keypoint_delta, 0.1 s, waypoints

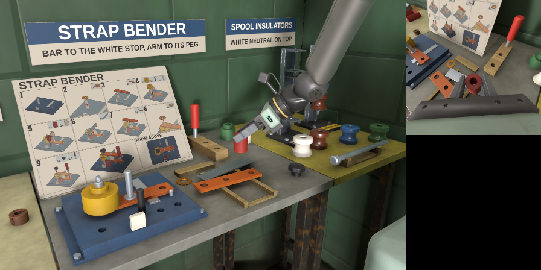R 96 296 838, -74 64 23, 29 0 96, 37. Camera 404, -1 33 94, 100 2 0

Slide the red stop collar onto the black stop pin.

R434482447508497449475498443
